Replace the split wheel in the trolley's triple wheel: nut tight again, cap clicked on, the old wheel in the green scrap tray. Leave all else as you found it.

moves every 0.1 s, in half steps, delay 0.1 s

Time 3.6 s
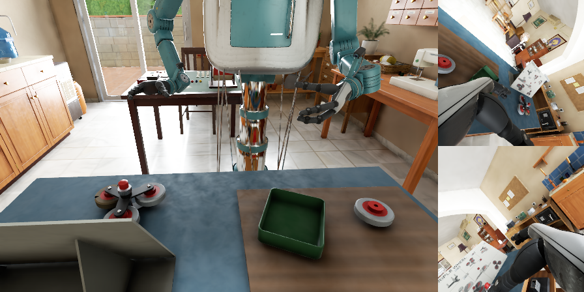C528 R442557448515506401401492485096t515488623i521606624m504606625e439504536 L556548404401502513511458590096t515512623i521394624m504394625e620528491

hold
B501497502
B503488507
B506475513
B510464519
B513455524
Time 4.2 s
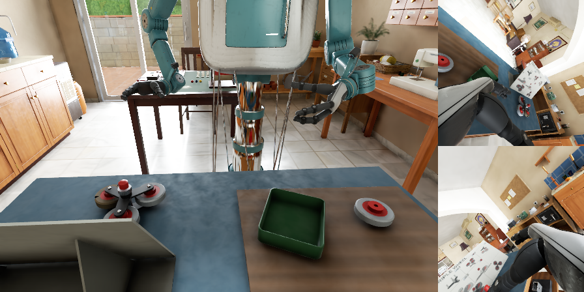C528 R436557444517506402402492482096t515488623i521606624m504606625e432504534 L552548403400502510508458590096t515512623i521394624m504394625e614528492

B515447528
B516443531
B517441532
B517441532
B516444531
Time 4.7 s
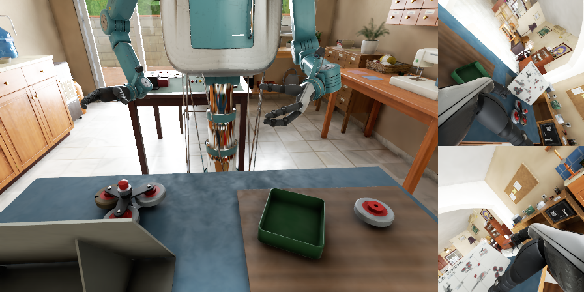C528 R410557426529506404405492471096t515488623i521606624m504606625e398504515 L530548399400502498498458591096t515512623i521394624m504394625e584528494

B514450528
B512458523
B510467518
B506478512
B503490506
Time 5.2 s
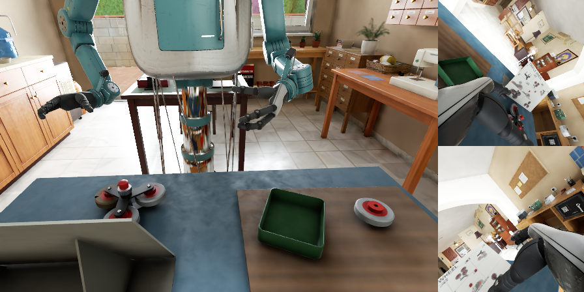C528 R392557409537506407408492462096t515488623i521606624m504606625e370504496 L514548393401502489489458590096t515512623i521394624m504394625e557528493

hold
hold
hold
hold
hold
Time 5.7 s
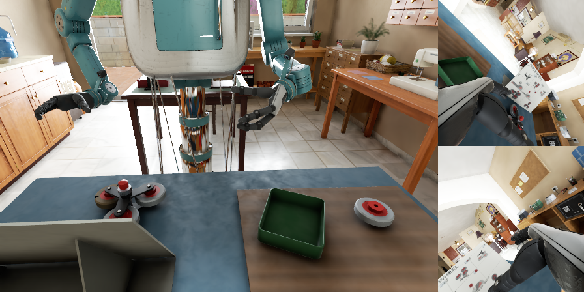C528 R392557409538506408408492462096t515488623i521606624m504606625e368504494 L514548393401502489489458590096t515512623i521394624m504394625e554528493

hold
hold
hold
hold
Li501500500m501500500
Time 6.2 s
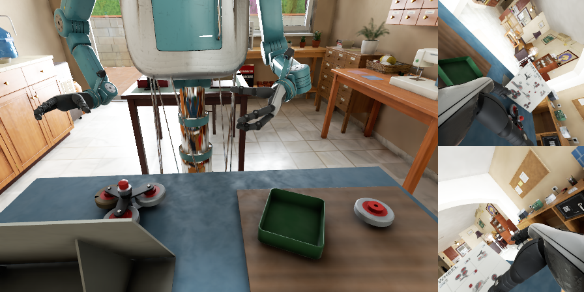C528 R392557408538506408408492462096t515488623i521606624m504606625e367504494 L513548393401502489489458590096t515512623i521394624m504394625e554528493

Li502500500m502500500
hold
hold
hold
Li501500500
hold
hold
hold
Ri501500500m501500500
Ri502500500m502500500
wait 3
Ri501500500
hold
hold
R504502496502498502500
R512504486504494504500
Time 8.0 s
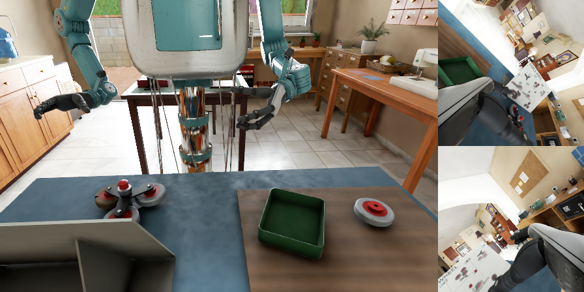C528 R392557408538506408408492462096t515488623i524605624m506606625e367504494 L513548393401502489489458590096t515512623i524395624m506394625e554528493

R524506472506490506500
R538508460508484510500
R550510450510478516500
R561510441510472520500
R571508435510466524500
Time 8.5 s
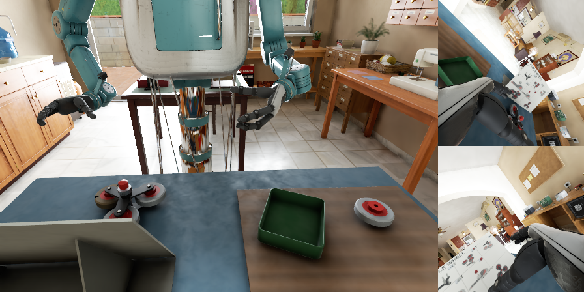C528 R400559400547515413414487451096t515488623i524605624m506606625e367506489 L513548393401502489489458590096t515512623i524395624m506394625e554528493

R583504433510460530500
R593498435508454536500
R599492439504448542500e498514450
R602488447500442548500
R602482457494438552500
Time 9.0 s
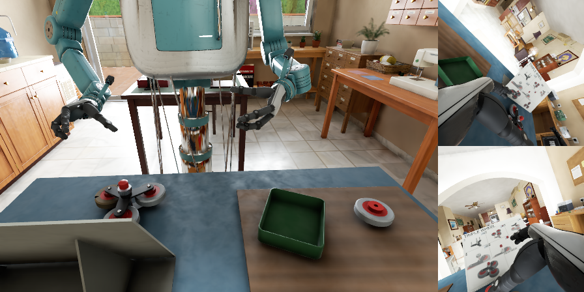C528 R424561384568538437445471422096t515488623i524605624m506606625e366511477 L513548393401502489489458590096t515512623i524395624m506394625e554528493

R600476467487432556500
R590474477481428558500
R578470489475426560500
R566470499469426560500e491490428
R550468506465424560500e493488432
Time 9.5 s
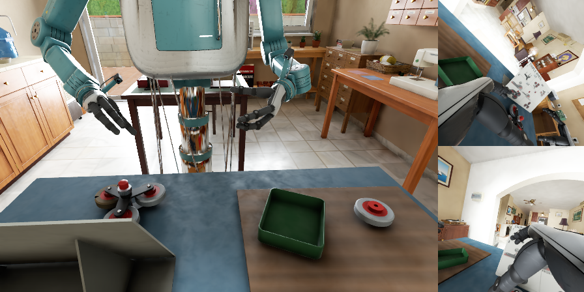C528 R448556377567569473520449416096t515488623i524605624m506606625e365512460 L513548393401502489489458590096t515512623i524395624m506394625e554528493

R534466512461422558500e493484432
R516468514459422556500e493478436
R500470516456424554500e493476440
R488472514458426550500e495474444
R478474512460428546500e496474448
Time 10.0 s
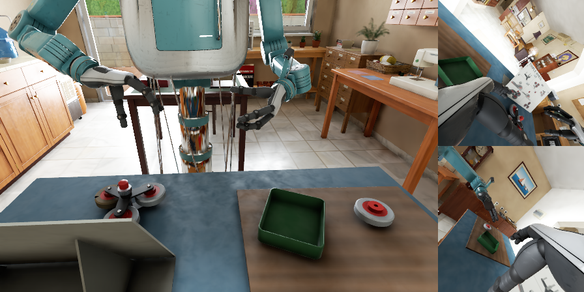C528 R455549380541589481583455467096t515488623i524605624m506606625e364508443 L513548393401502489489458590096t515512623i524395624m506394625e554528493

R470472508464432542500e498474454
R464472506468438540500e498476460
R462474504472444536500e498476464
R462476502476450532500e498478470
R466478500480458526500e498480476
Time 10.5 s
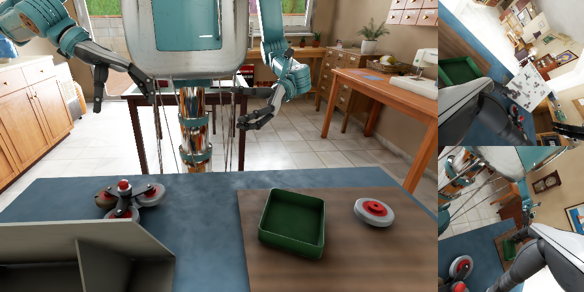C528 R446542382517592466592497539096t515488623i524605624m506606625e363501431 L513548393401502489489458590096t515512623i524395624m506394625e554528493

R470480500486466522500e498482480
R476484500490474516500e500486484
R484488498494482512500
R492494498496490506500
R498498500
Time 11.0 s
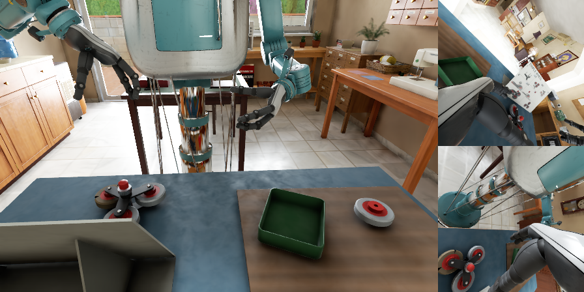C528 R438537382512590458575519563096t515488623i524605624m506606625e362497427 L513548393401502489489458590096t515512623i524395624m506394625e554528493

hold
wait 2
L498500500
L492502496502502498500
L480506490506504494500
L470510486508506488500
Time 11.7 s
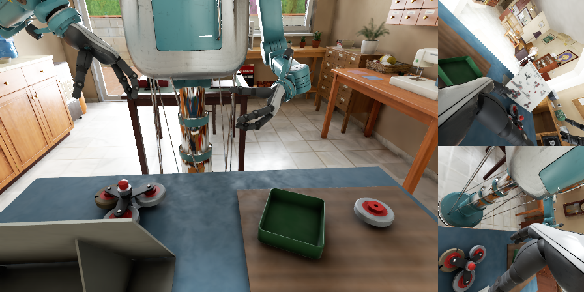C528 R438537381512590458574520564096t515488623i524605624m506606625e362497427 L513548393401502489489458590096t515512623i524395624m506394625e554528492

L460514482510508484500e520500468
L456516476510508478500e526498458
L454518474508506474500e528496452
L454516472506504470500e528494448
L458514470502502466500e529492444
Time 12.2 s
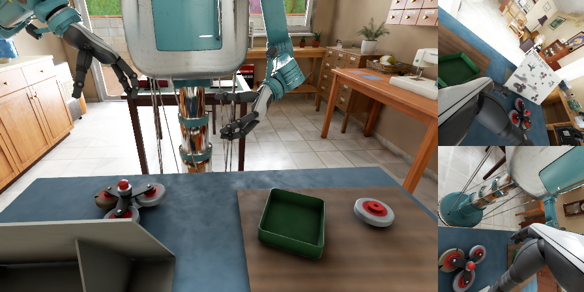C528 R438537381512590458574520564096t515488623i524605624m506606625e362497427 L502553388402519496487453587096t515512623i524395624m506394625e559528483

L464510470496500464500e529488442
L468506470490498466500e531484444
L474498470482496470500e531480444
L480492474478496474500e534478448
L482488480476498478500e532476452
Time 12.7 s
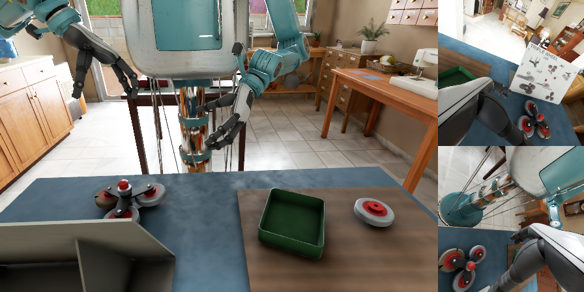C528 R438537381512590458574520564096t515488623i524605624m506606625e362497427 L493556380412548494474464590096t515512623i524395624m506394625e567525468

L484484484474500482500e530474456
L484482490474502486500e528474460
L486484496476504490500e526476466
L488486500480506494500e522478474
L492488504484506496500e518480480
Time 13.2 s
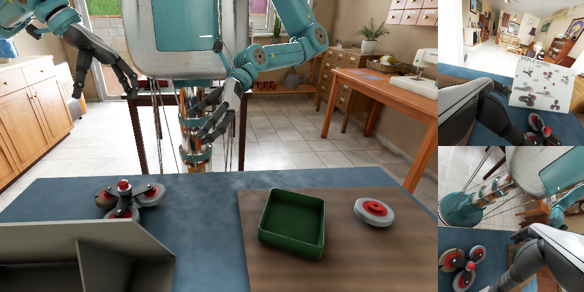C528 R438537381512590458574520564096t515488623i524605624m506606625e362497427 L489553376420557482470488595096t515512623i524395624m506394625e574518456

L494492504488506498500e514484486
L496496504492504500500e508490490
hold
hold
hold
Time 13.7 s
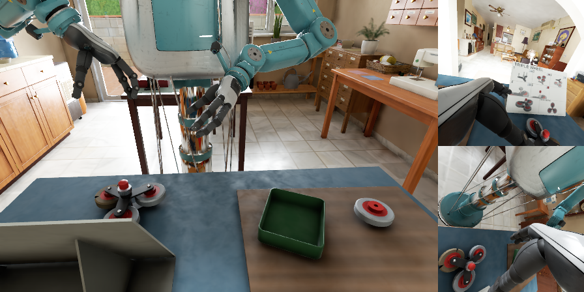C528 R438537381512590458574520564096t515488623i524605624m506606625e362497427 L487550377421557479474500597096t515512623i524395624m506394625e577515453

R500506500 L500504500e492514510
R500518500e498514496 L500518500e480542528
R500534500e498528494 L500534500e472566540
R500546500e498538496 L500546500e466576540
R500554500e498542498 L500556500e464576540
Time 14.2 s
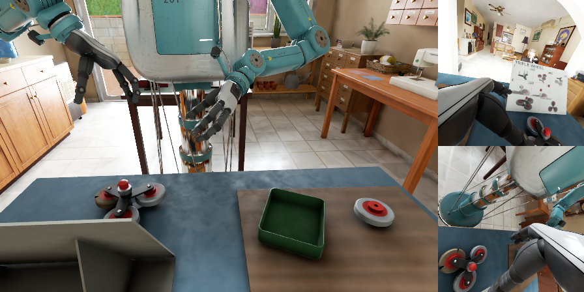C528 R438541381512590458574520564096t515488623i524605624m506606625e362500426 L487554377421557479475500597096t515512623i524395624m506394625e574523458

R498552500e498540496 L500554500e468568532
R498546500e498538496 L500546500e474562524
R500540500500500500500e498538494 L498538500e476558520
R500540500e498538494 L500540500e474558520
R500538500e498538494 L500538500e472558520
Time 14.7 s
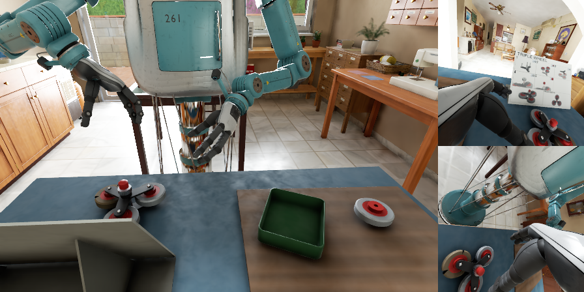C528 R438554381512590458574520564096t515488623i524605624m506606625e361511426 L487568377421557479475500597096t515512623i524395624m506394625e567540466

R500528500e496534492 L500530500e472556520
R500512500e496518494 Le472538518
hold
L500498500500500498500
hold
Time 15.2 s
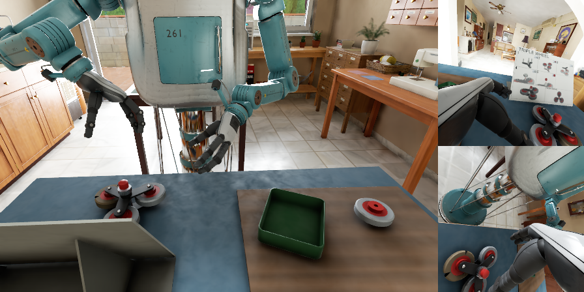C528 R438559381512590458574520564096t515488623i524605624m506606625e360517424 L487573376421557479474500597096t515512623i524395624m506394625e560552470

hold
R504518486510500504500t500502501i500495501m500498500 L492512498
R510534470520500506500t500507501i500489501m500492500 L482526496
R514546456528500508500t500512501i500486501m500488500 L472540492
R516552448534500510500t500513501i500488500m500488500 L466548488
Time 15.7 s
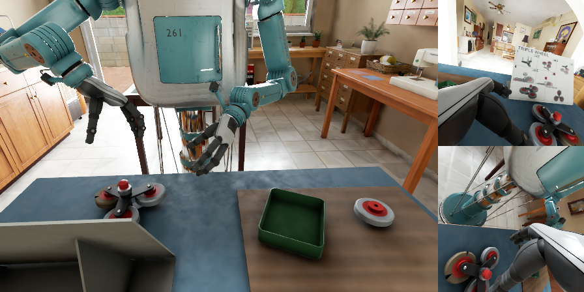C528 R438562380510592463574518565096t515489623i524602625m506605625e364520421 L486575376421558479475500597096t515512623i524395624m506394625e558552470

R518554446536500512500t500510501i500489500m500488500 L464552488
R518554448534500510500t500505499i500489500m500488500 L466550490500500502500
R514546458528500508500t500503498i500488500m500488500 L472538494
R510534468520500508500t500507499i500489500m500488500 L480526496
R504518484512500506500t500510500i500495500m500489500 L490512498
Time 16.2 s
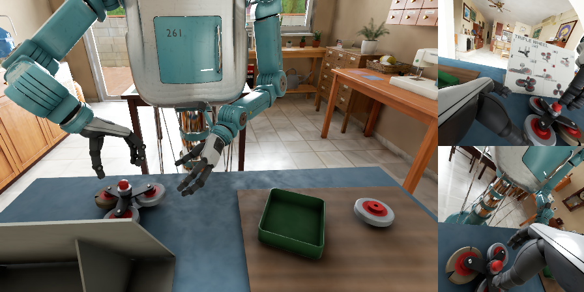C528 R443577367502600495572502569064t515504625i524581626m506584625e385525406 L476588374420557479475500597096t515512623i524395624m506394625e549554468

R502506494t500511500i500496500m500495500
Rt500511500m501496500
Rt500509499i499493499m500495499
Rt500500499i500499500m500498500
Rt500501500
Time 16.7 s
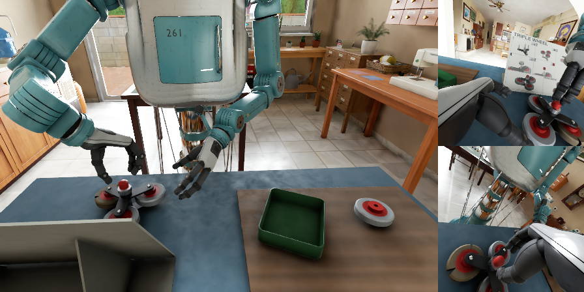C528 R443579365500600501572500569039t515519624i524573625m506573625e390524403 L475590373420557479475500597096t515512623i524395624m506394625e547554467

Rt500501500 L502502500
Rm500501500
hold
hold
R498508500500490500500i500499500m500499500
R498518500500480500500t500508499i500495499m500496499
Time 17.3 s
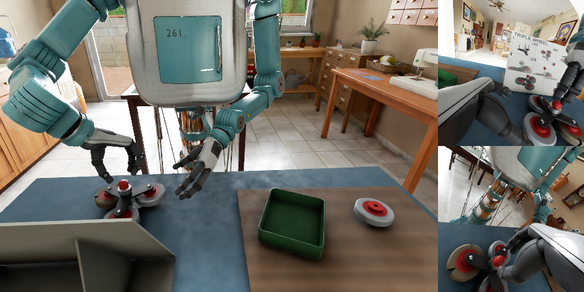C528 R443579365500600500572500569038t515520624i524573626m506573625e390525403 L475590373420557479475500597096t515512623i524395624m506394625e547554467

R502524500500472500500t500501500i500499500m500498500
R500526500500468500500t500506499i500496499m500497499
R500524500498470500500t500498501i500501501m500501501
R500518498498478500500i500501500
R500510500500488500500
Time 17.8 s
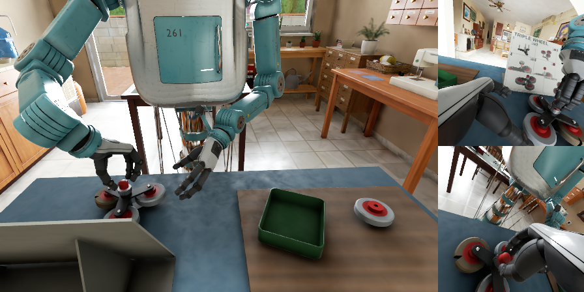C528 R443585365500600500554500584030t515525624i524569625m506570625e397524400 L475590373420557479475500597096t515512623i524395624m506394625e547554467

hold
hold
hold
Rt500506500i500496500m500494500
hold
Ri500496500m500494500
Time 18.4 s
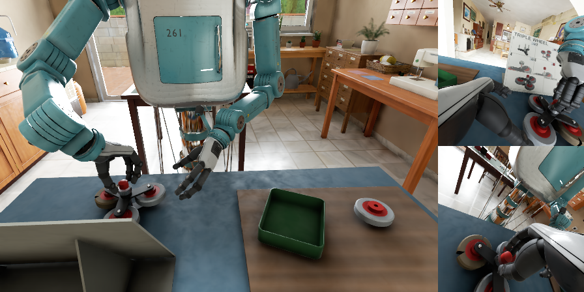C528 R443586365500600500549500587029t515525625i524569625m506569626e398524399 L475590373420557479475500597096t515512623i524395624m506394625e547554467

Rt500505500i500496500m500494500
Rt500504500i500496500m500494500
Rt500504500i500496500m500494499
Rt500505500i500495500m500494499
Rt499500500i500495500m500499499
Rt500506498i499498499m500497498
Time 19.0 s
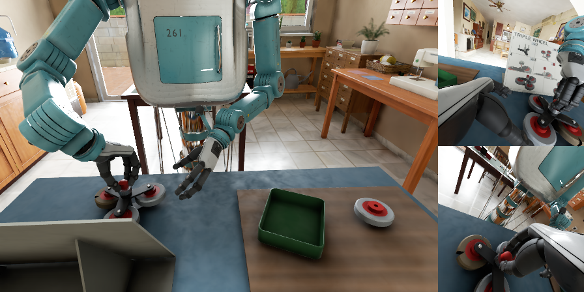C528 R443586365500600500549500587016t515531625i524564625m506561626e398524399 L475590373420557479475500597096t515512623i524395624m506394625e547554467

Rt501517494i498494497m500492496
Rt502522493i498492497m500490496
Rt502519493
R500498500500506500500i499491497m499490496
R500498500500518500500
R500498500500534500500
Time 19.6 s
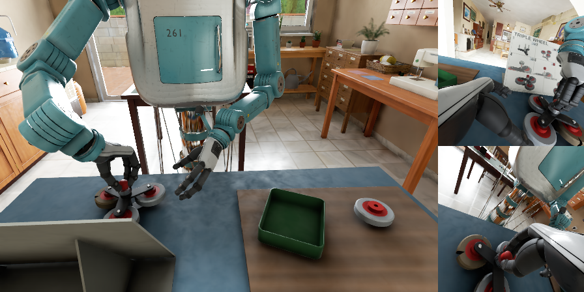C528 R443587365500600500551500586013t515533624i524562625m507560625e398524399 L475590373420557479475500597096t515512623i524395624m506394625e547554467

R500498500500546500500
R498498500500554500500
R498498500500556500500
R498498500500556500500
R500498500500556500500
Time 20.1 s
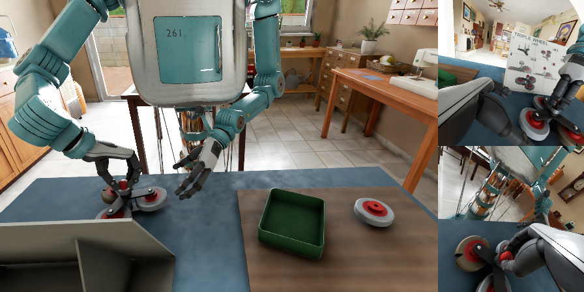C528 R443587365500600501578500562012t515533624i524562625m506559625e389528406 L475590373420557479475500597096t515512623i524395624m506394625e547554467

R500498500498556500500e456506538
R500498500498556500500
R498498502500556498500
R500498502500556498500t504520493
R500498502500556500500
